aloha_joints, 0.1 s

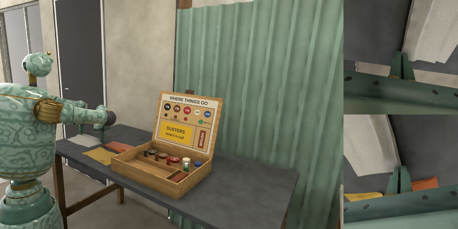R joints 86 8 -88 78 114 -107 9, 505 1 25, -7 0 -100, 99 8 -7, 3. L joints 87 50 -90 103 113 -101 0, 481 247 24, -7 -1 -100, -99 -8 7, 3. Torso joints 256. Base. Camera -344 -1361 599, 74 63 -23, 65 -76 4
[1.516, 0.873, -1.569, 1.802, 1.972, -1.755, -0.007, 0.02, 1.507, 0.145, -1.532, 1.353, 1.985, -1.871, 0.153, 0.02, 0.256, 0.000, 0.000, 0.000]

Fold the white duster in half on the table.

[1.495, 0.903, -1.564, 1.878, 1.860, -1.707, 0.027, 0.00, 1.496, 0.170, -1.546, 1.435, 1.882, -1.827, 0.195, 0.00, 0.256, 0.000, 0.000, 0.000]
